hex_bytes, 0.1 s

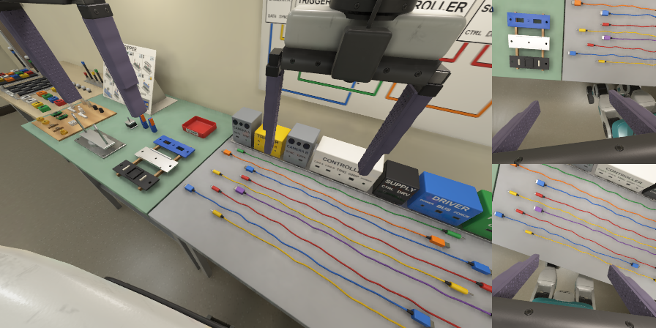R 104 185 203, 0 100 0, 95 0 -32, 128. L -231 137 277, 0 100 0, 95 0 -32, 128. Base. Head 19 46. Camera 501, 0 71 70, 100 0 0

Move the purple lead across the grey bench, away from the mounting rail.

800800800800800800000800800800800800800000805800774800800
